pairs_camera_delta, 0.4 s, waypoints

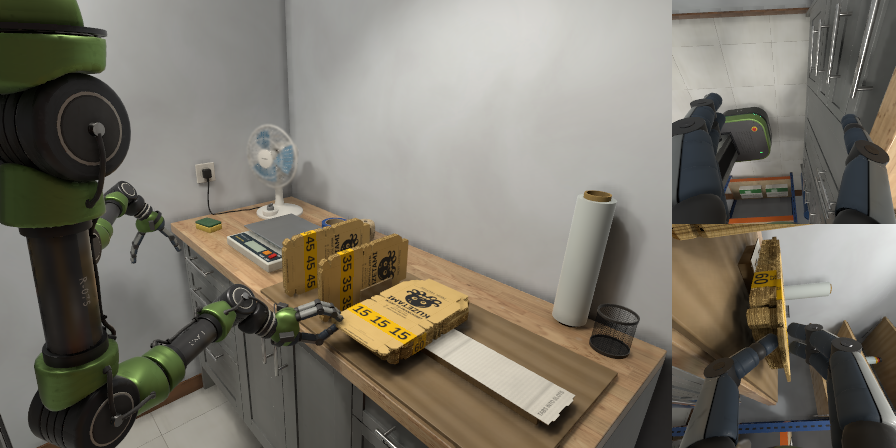R -1 223 954, 97 -8 22, 1 -93 -36, 10, tips 0 -14 144, 12 12 146, -12 12 146. L -629 101 1449, 1 92 39, 85 -21 48, 126, tips 0 75 145, 12 -74 147, -12 -74 147. Base. Camera 1538, 0 -93 -36

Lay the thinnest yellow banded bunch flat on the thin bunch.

R: position x=-17 y=+10 z=-43 rotation rx=-0.9 ry=-2.1 rz=+2.7 grip=+3 thumb thumb_x=+0 thumb_y=-1 thumb_z=+1 index index_x=+0 index_y=+3 index_z=+1 middle middle_x=+0 middle_y=+2 middle_z=+0 | L: position x=+0 y=+0 z=+0 | base forward=+0 left=+0 turn_left=+0.0
